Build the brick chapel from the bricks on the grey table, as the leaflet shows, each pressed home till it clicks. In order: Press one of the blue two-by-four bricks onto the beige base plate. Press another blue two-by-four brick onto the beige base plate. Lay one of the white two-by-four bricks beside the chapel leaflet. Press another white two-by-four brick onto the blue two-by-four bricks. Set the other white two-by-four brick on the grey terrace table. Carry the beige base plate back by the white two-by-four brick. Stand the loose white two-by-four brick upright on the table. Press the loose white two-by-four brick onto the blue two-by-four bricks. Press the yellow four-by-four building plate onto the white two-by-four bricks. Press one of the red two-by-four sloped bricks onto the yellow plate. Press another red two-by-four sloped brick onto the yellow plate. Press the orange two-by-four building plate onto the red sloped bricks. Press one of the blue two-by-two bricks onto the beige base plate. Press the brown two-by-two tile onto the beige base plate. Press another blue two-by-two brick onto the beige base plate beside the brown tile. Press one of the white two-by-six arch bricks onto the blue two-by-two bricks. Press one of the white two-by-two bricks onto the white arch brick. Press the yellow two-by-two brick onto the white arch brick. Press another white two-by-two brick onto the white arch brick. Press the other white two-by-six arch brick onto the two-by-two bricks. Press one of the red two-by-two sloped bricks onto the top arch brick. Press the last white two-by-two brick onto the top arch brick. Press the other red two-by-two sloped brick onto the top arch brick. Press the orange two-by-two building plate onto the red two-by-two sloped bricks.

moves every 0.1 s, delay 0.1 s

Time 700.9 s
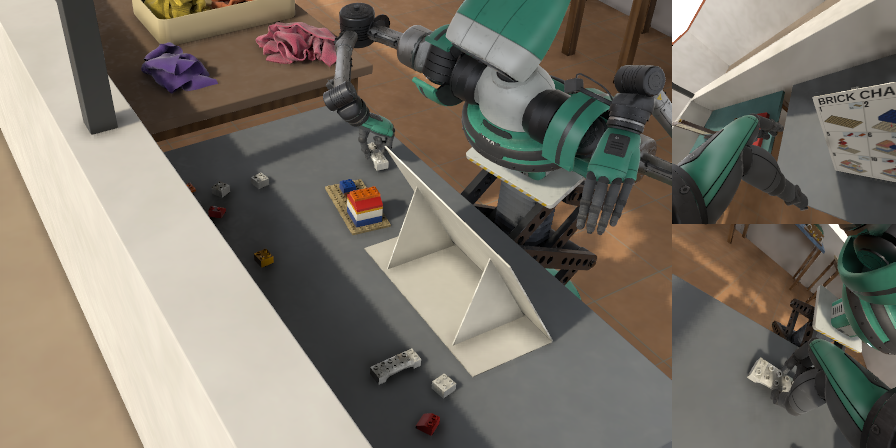C539 R529789679500600500594500535013t515526624i515566625m506543569r490540561l479539555e517735747 L614715525501600501544499590096t515512623i521394624m504394625r487393622l472396602e683728552

R482477462m500500497r500501497l500501498e473478464
R478483453500499499500e470474452
R479487447500501499500m500500497l500501498e472474447
R482489445500504500500m500501498r499501498e479479448
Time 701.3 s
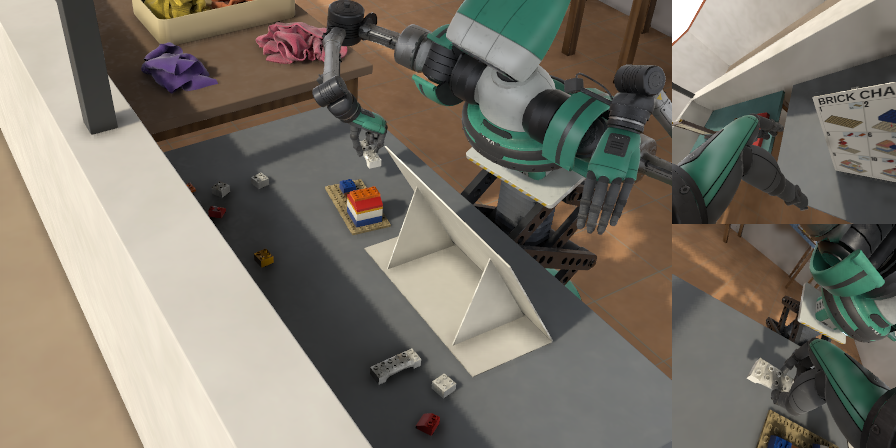C539 R522780664501600500594499534013t515526624i516566625m506543565r490541558l479540553e508727734 L614715525501600501544499590096t515512623i521394624m504394625r487393622l472396602e683728552

R484492451500503500500e484483453
R485497460499499500500
R488505474499497500500m500501499r500502499l500501499
R492511485
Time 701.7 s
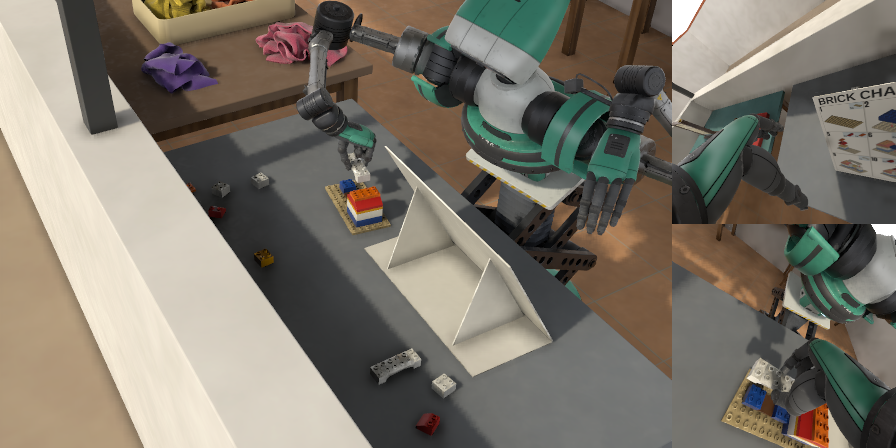C539 R515776644502600501595498532014t515526624i516566625m506544563r490542556l478541551e501720714 L614715525501600501544499590096t515512623i521394624m504394625r487393622l472396602e684727552

R496511494
R499507499
R500504501
R500502501500499500500
